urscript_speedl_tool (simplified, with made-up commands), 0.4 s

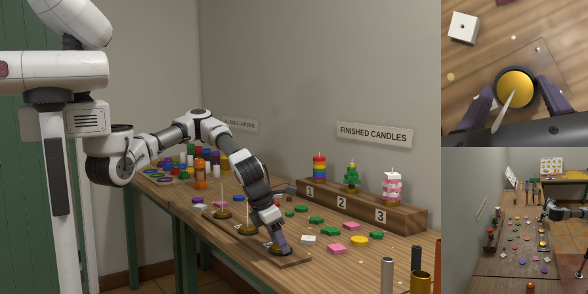R 145 448 1061, 36 93 8, 22 0 -98, 64. Base. Camera 483, -1 17 99, 100 3 0

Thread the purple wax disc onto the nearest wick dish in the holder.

speedl(in_tool([0.016, 0.000, -0.040, 0.00, 0.00, 0.00]), a=5)
rq_move(96)
set_base([0.000, 0.000, 0.000])
